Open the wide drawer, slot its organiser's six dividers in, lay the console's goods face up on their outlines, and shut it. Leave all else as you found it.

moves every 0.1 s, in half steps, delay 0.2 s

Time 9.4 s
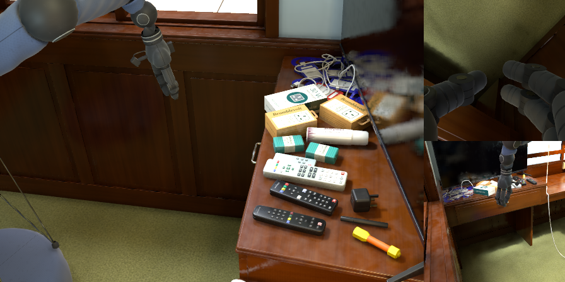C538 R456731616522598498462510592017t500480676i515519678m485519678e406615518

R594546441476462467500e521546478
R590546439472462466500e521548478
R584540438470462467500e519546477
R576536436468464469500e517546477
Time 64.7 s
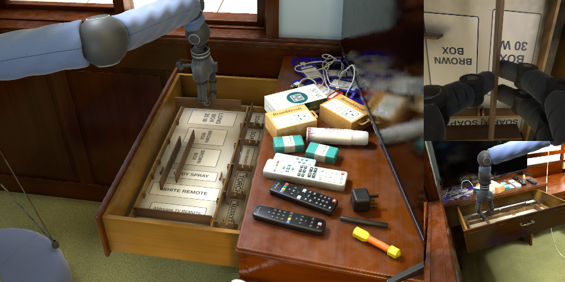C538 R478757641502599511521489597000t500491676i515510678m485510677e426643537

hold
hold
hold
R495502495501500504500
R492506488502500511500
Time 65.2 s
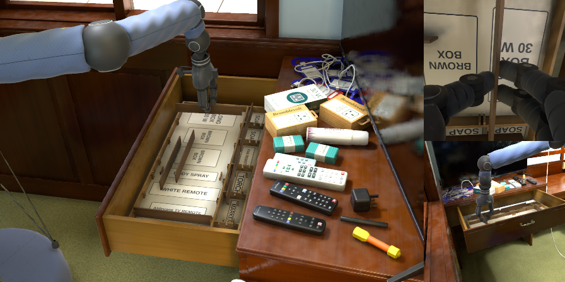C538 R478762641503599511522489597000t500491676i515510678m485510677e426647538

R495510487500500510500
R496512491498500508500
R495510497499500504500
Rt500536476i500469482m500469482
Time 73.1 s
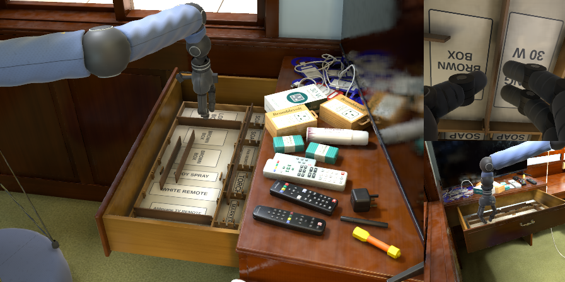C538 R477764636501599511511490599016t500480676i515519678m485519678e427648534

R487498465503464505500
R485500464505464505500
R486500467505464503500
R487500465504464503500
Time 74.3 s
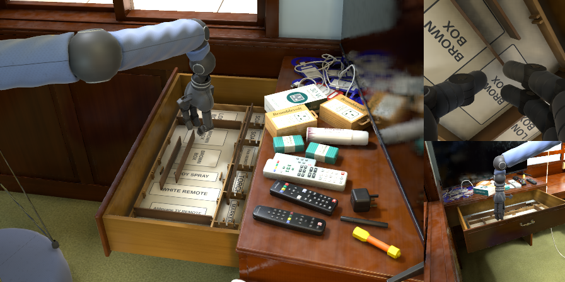C538 R469765613483598514438478575016t500480676i515519678m485519678e425640515

R487498465504464503500
R487498465504464503500
R487500465503466505500
R486498467503464505500
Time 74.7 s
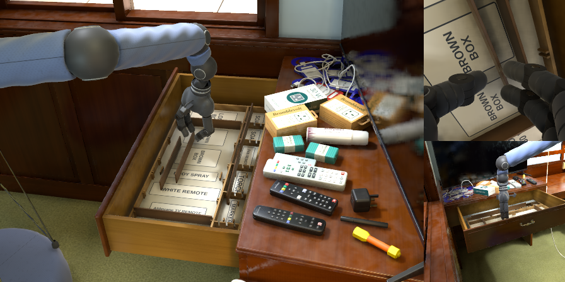C538 R467765607478597513423475559016t500480676i515519678m485519678e424637513

R486498467504464503500
R486498469504466503500
R487502475502472502500
R491506486502478502500
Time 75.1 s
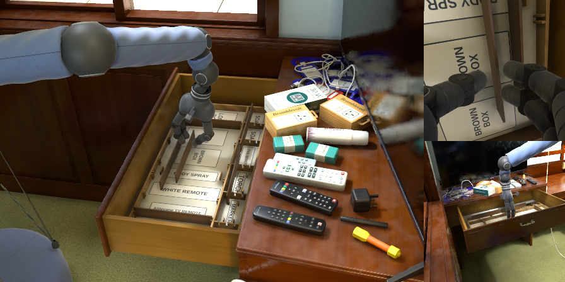C538 R464765598473596509410471533016t500480676i515519678m485519678e424633511

R495506495500488500500
R498500500500496500500
R498496502
hold
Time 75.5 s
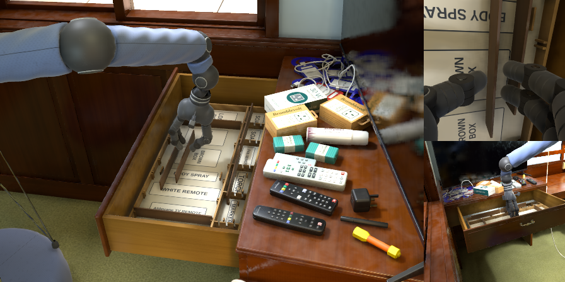C538 R462767595471595507407470521016t500480676i515519678m485519678e424633512

hold
hold
hold
R499498504
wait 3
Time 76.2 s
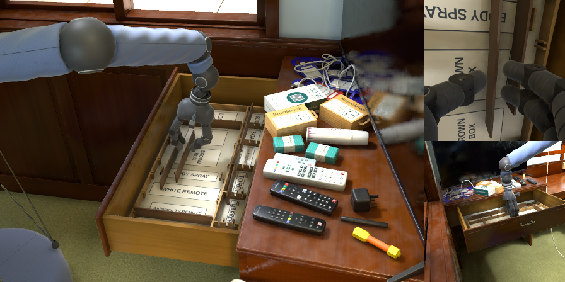C538 R462766595470595507407470521016t500480676i515519678m485519678e424633513

R496510499
R496520499500498500500
R494528501
R491528502e504518511
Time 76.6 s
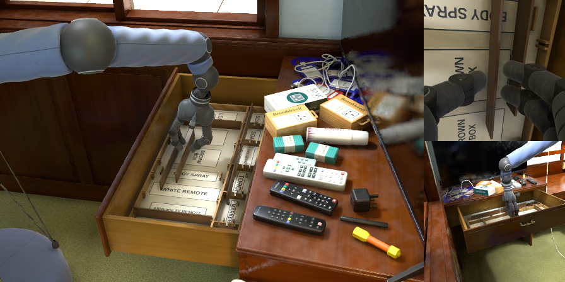C538 R462768595470595506407470521016t500480676i515519678m485519678e424633513

R489526502500500500500
R491520502
R493512503
hold
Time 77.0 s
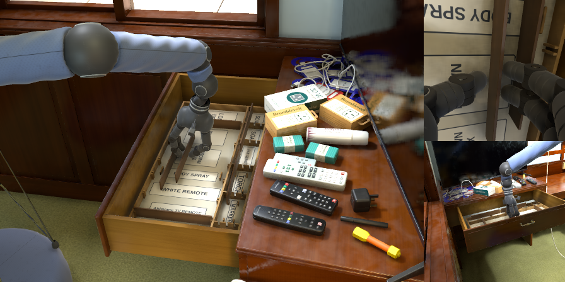C538 R461774595470595506407469520016t500480676i515519678m485519678e424636514

hold
Rt500503500i500496500m500496500
Rt500504500
Ri500495500m500496500
Rt500504500i500495500m500496500
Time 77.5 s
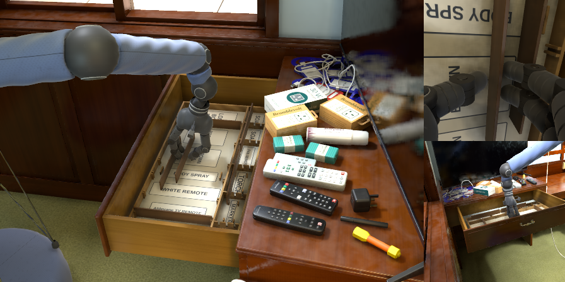C538 R461775596470595506407469520011t500482676i515516678m485516678e424638514

Rt500504500i500495500m500496500
Ri500495500m500496500
Rt500504500i500495500m500495500
Rt500499500i500501500m500495500
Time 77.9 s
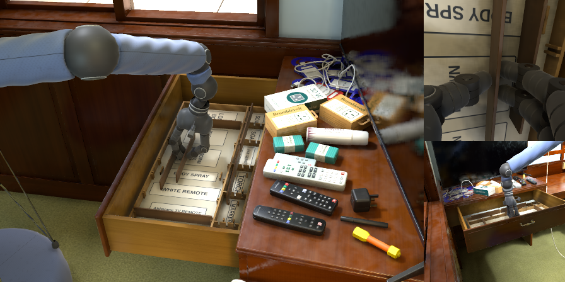C538 R461775596470595506407469520003t500486676i515512678m485512678e424638514

Rt500501500i500499500m500499500
Rt500515493i500488494m500490495
Rt500530483i500476488m500479488
Rt500538475i500469482m500471483
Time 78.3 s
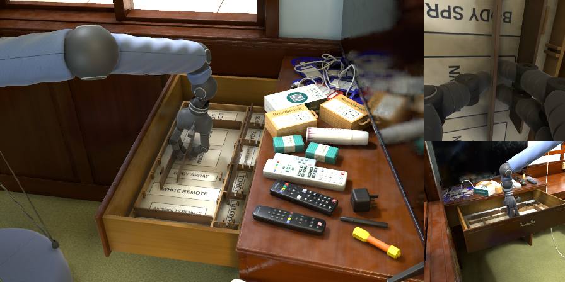C538 R461775596470595506407469520002t500486677i515510678m485510678e424638514

Rt500536476i500470483
hold
Rt500535477
hold
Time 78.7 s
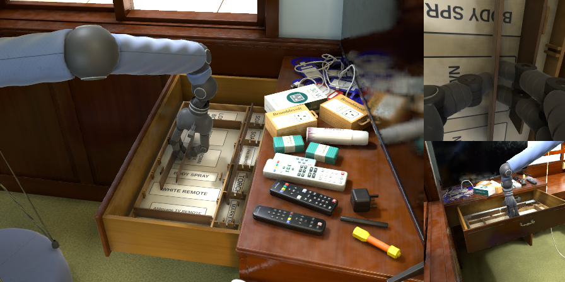C538 R461775596470595506407469520000t500489675i515509677m485509677e424638514

hold
R498482502
R498468502
R498454502500502500500
R498446500500506500500
R499434494498512500500
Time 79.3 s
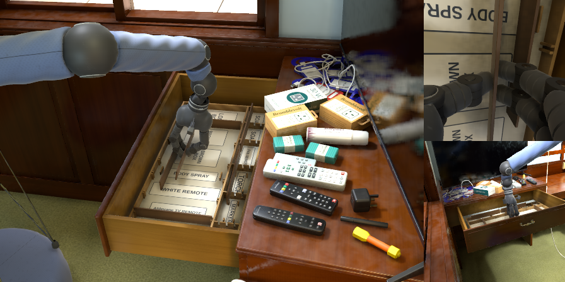C538 R460771596470595507407469520000t500489675i515509677m485509677e424636513

R497428487498520500500
R494442478496528499500
R495466466496532499500e487492444
R495478464496534497500e485496442
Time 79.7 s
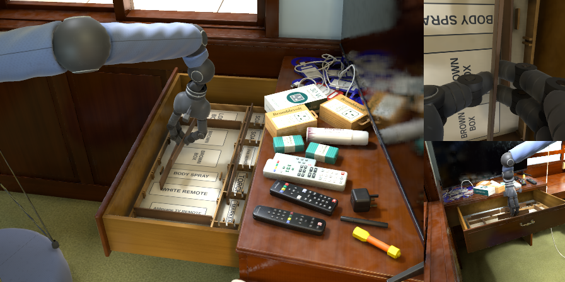C538 R460757593472596509410471533000t500489675i515509677m485509677e421628504

R493480462496536497500
R493480462496536497500
R493480462496536497500
R493480464496536499500
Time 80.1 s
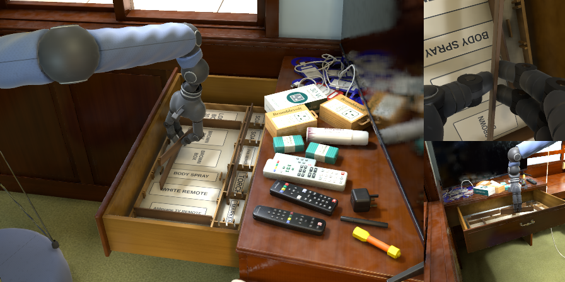C538 R460754586476596513420473553000t500489675i515509677m485509677e419627494

R493480464496536499500
R493482462495536497500
R493480462495536497500
R493480464496536497500e479502453
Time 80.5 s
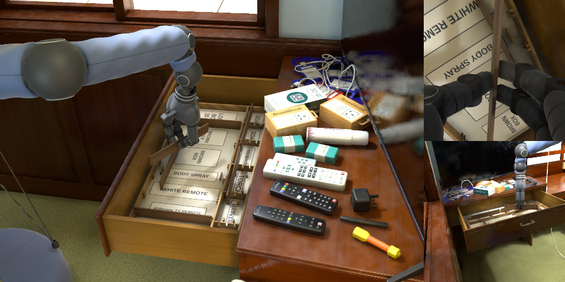C538 R459750577482597515436477573000t500489675i515509677m485509677e415628481

R493480464496536497500e477498452
R495480462496536497500
R495480462495536497500
R493480464495536497500
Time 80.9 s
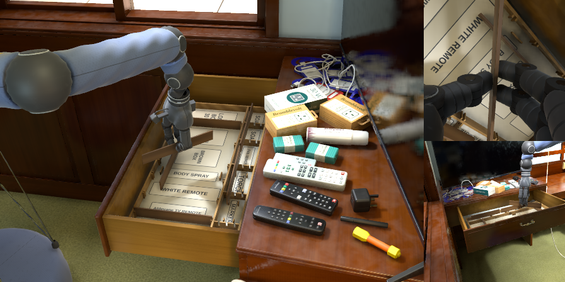C538 R459747569488598516457480588000t500489675i515509677m485509677e410628471

R493480464496536497500
R493480464496536497500
R495484462495536497500e479500465
R495494464495536497500e482504470
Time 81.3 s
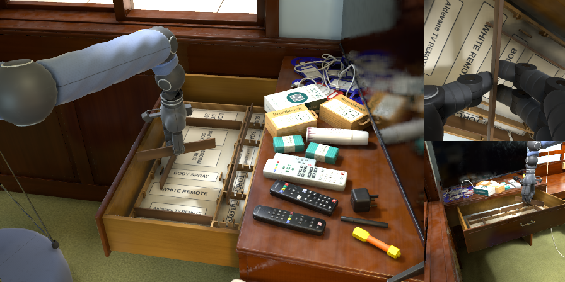C538 R458743561495599515481484597000t500489675i515509677m485509677e405628461

R495508466496536497500e483510472
R494532468496534497500
R495554473496530497500
R496572481496522499500
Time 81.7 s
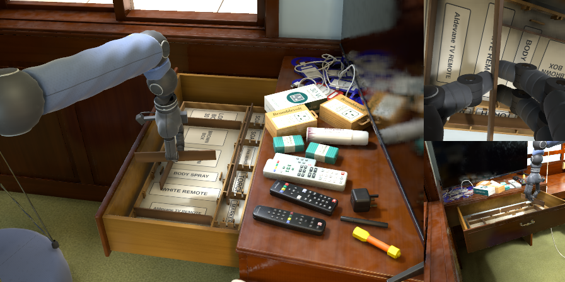C538 R458744553501599513506487599000t500489675i515509677m485509677e400628455

R496574489498514500500e507542497
R496562497
R498542502
R500520502
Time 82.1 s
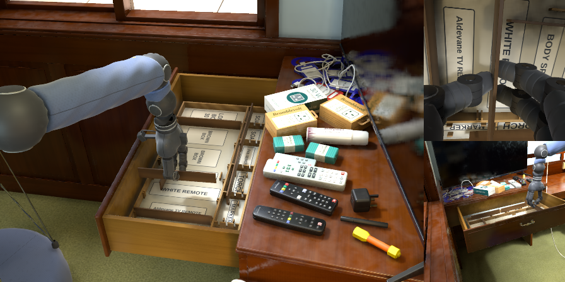C538 R457760549503599511520489597000t500489675i515509677m485509677e401637453

hold
hold
hold
R498496502500502498500
R498498500500502500500
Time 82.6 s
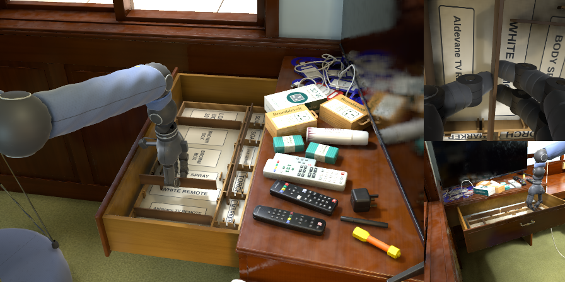C538 R458763549503599511520489597000t500489675i515509677m485509677e401639453

R497502493501502504500
R500506488500502508500
R500510488500502508500
R499510494
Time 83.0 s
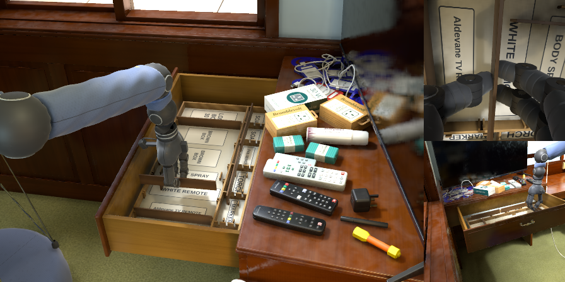C538 R457764548502599511522489597000t500489675i515509677m485509677e401640452

R498508498502500502500
hold
hold
hold
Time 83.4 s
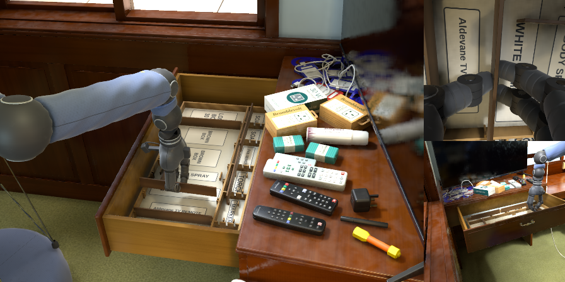C538 R458766547498599512523489597000t500489675i515509677m485509677e401642452

R498500502
R496504499
R496508499
R498508500
R500506502
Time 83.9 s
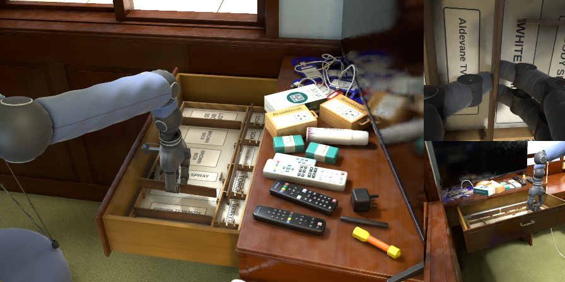C538 R457767546498599512523489597000t500489675i515509677m485509677e401642452

R502504500
R502500500498498500500
R498496502500500500500
R495496503
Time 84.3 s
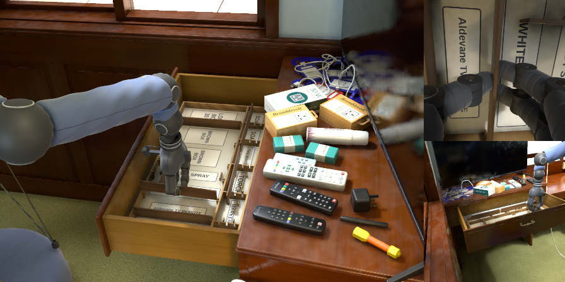C538 R458769546498599512523489597000t500489675i515509677m485509677e402643453

hold
hold
hold
hold
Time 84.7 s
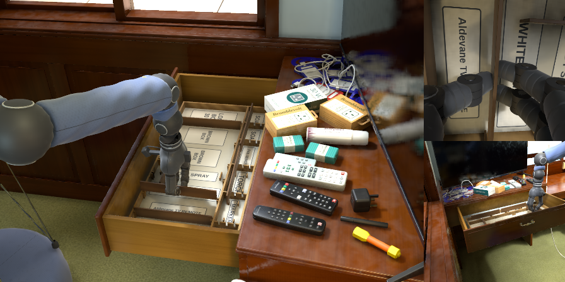C538 R457769546498599512523488597000t500489675i515509677m485509677e401643452

hold
R500498500498500500500
R502498498
R502498498
R504498499500500502500
R504498499
R504498501
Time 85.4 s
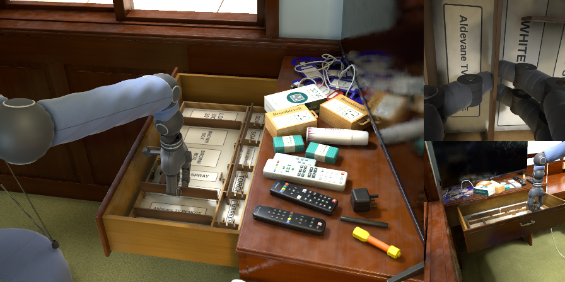C538 R458769546498599512522489597000t500489675i515509677m485509677e402643453

R498496502t500534478m500471483
hold
R498498502
hold
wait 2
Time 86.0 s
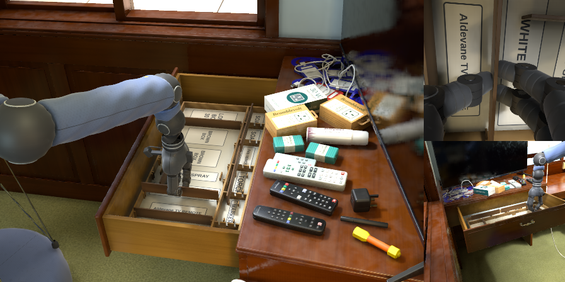C538 R459769546497599511522489597000t500489675i515508677m485509677e402643453

hold
R497500504501500496500
R497504504499500494500
R495508503499502494500
R497508504499502496500
R496508501
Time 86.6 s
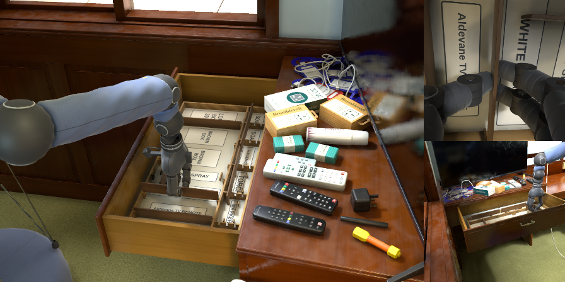C538 R459770546500599511522489597000t500489675i515509677m485509677e402644452

R498506502500500498500
R498508502
R498508502
R498506502
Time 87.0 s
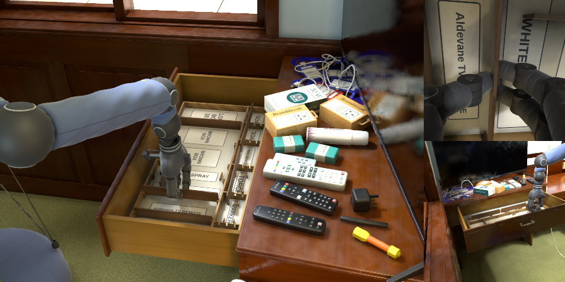C538 R458772546502599511522489597000t500489675i515509677m485509677e401645452

hold
R498500502498500498500
R498500502
R498500502
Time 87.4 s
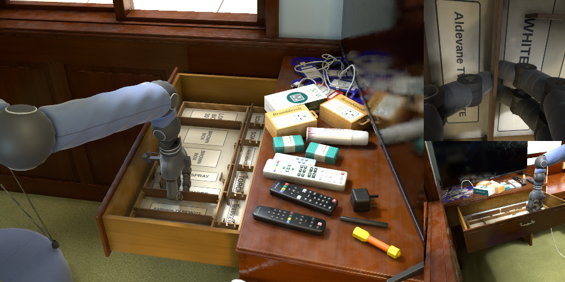C538 R458774546502599511522488597000t500489675i515509677m485509677e402646452

R498500502
R498504502
R498506502
hold
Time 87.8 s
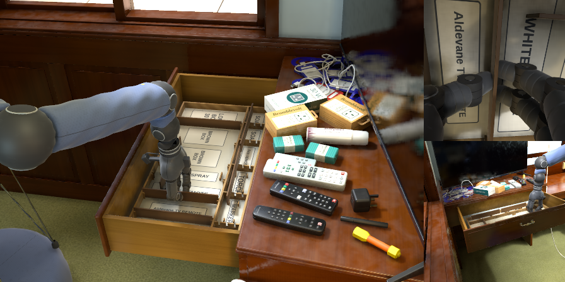C538 R458774546503599511522489597000t500489675i515509677m485509677e402647452

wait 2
Rt500528483i500476487m500476487
Rt500511495i500490496m500490496
Rt500499500i500501500m500501500
Rt500498500i500502500m500502500
Rt500497500i500503500m500503500
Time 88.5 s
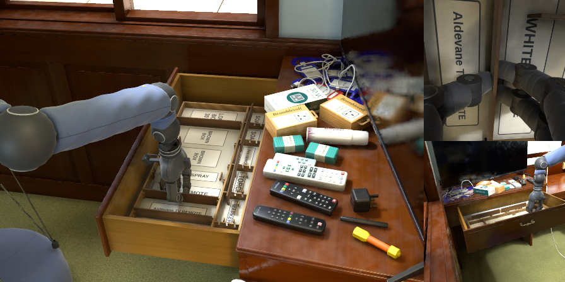C538 R458775546503599511522489597000t500488675i515509677m485509677e402647452

Rt500497500i500503500m500503500
Rt500494500i500507500m500507500
hold
Rt500497501
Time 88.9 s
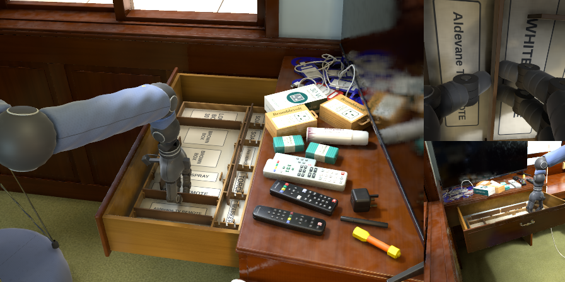C538 R458775546503599511522489597005t500484676i515512678m485513677e402647452

hold
Rm500501501
R500484502
R500470502
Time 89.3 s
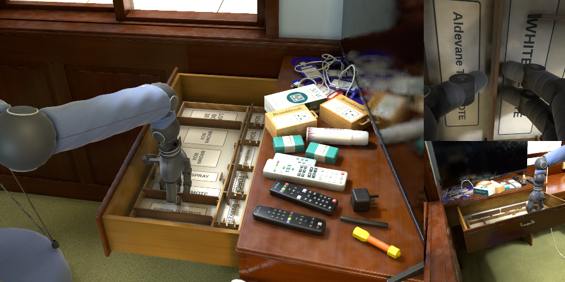C538 R458775546503599511522489597015t500480676i515518678m485518677e402647452

R500460502500498500500
R498460502500496500500t500496500i500504501m500503500e495478495
R496462507500488500500
R496466518500476502500t500497500
